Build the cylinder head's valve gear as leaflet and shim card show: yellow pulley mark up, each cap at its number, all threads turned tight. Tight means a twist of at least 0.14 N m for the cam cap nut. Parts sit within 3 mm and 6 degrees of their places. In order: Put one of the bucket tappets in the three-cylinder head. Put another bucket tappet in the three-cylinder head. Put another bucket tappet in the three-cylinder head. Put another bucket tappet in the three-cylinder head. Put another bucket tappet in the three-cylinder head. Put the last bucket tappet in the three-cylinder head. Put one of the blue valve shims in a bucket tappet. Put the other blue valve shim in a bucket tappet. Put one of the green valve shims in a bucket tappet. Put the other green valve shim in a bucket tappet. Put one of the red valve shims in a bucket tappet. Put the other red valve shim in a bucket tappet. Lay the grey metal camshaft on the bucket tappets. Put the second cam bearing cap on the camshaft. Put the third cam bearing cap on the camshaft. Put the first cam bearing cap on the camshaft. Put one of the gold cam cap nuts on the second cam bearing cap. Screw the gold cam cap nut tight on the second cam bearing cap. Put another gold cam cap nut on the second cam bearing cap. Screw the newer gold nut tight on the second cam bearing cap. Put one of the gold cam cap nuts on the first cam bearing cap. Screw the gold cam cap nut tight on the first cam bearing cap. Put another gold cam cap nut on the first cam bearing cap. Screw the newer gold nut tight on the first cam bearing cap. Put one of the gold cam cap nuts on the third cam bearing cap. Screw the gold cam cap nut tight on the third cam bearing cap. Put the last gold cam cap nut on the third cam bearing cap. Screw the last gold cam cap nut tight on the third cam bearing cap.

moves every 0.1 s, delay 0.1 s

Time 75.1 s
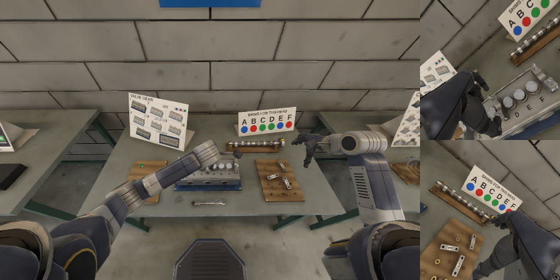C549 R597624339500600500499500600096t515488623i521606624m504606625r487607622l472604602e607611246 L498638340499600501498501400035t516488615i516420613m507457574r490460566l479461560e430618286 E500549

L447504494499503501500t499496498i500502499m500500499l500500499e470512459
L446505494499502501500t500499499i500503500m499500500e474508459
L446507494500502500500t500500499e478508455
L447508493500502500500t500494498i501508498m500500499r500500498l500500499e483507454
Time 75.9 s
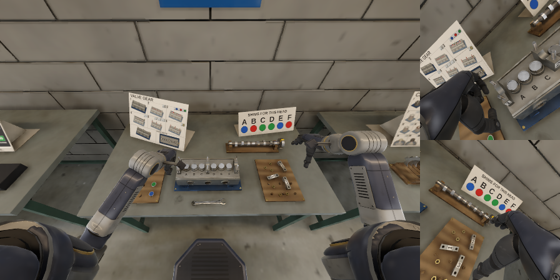C549 R597624339500600500499500600096t515488623i521606624m504606625r487607622l472604602e607611246 L453645335498600501490501400019t516478606i517431607m506457574r490460566l479461559e411626248 E500549

L449521493499502500500e486490470
L450522494500502500500
L451523494500502500500
L452523494500502500500
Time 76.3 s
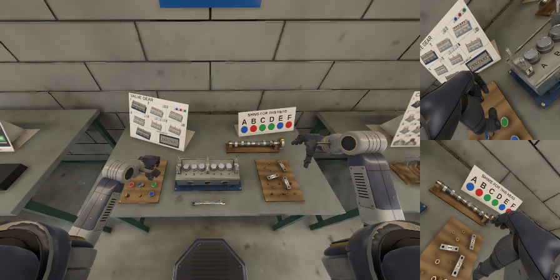C549 R597624340500600500499500600096t515488623i521606624m504606625r487607622l472604602e607611247 L431654332499600500487500401020t517477607i517429608m506457574r490460566l478461560e406622233 E500549

L453522494500502500500
L455522494500502501500
L464524495
L476525496500501500500
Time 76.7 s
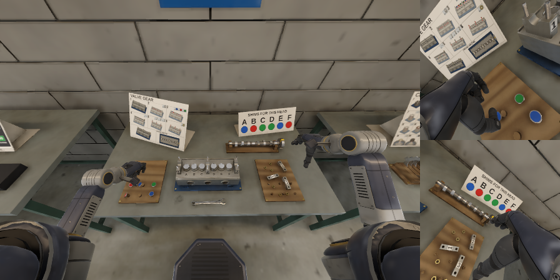C549 R597624340500600500499500600096t515488623i521606624m504606625r487607622l472604602e607611247 L411665330498600500483500401020t517477607i517429608m506457574r490460566l478461560e402618227 E500549

L488523498
L496519499
L500511499
hold
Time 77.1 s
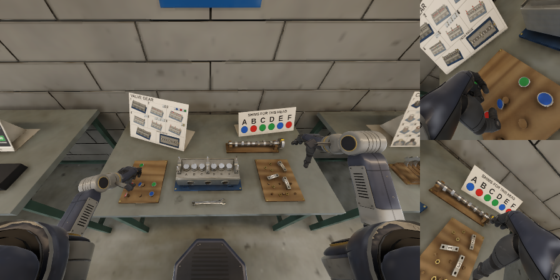C549 R597624340500600500499500600096t515488623i521606624m504606625r487607622l472604602e607611247 L404675329499600500482500402020t517477607i517429608m506457574r490460566l478461560e402618227 E500549

hold
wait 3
L501500499
hold
hold
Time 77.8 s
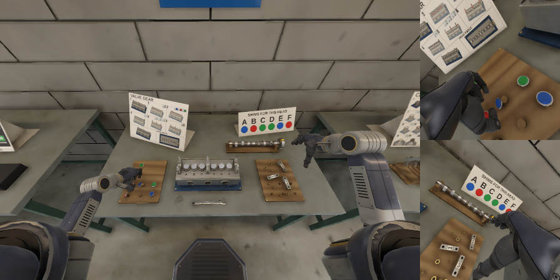C549 R597624340500600500499500600096t515488623i521606624m504606625r487607622l472604602e607611247 L404676329498600500482500402020t517477607i517429608m506457574r490460566l478461560e402618226 E500549

hold
L500507500501499501500
L499514500
L500516500501499501500e502502502
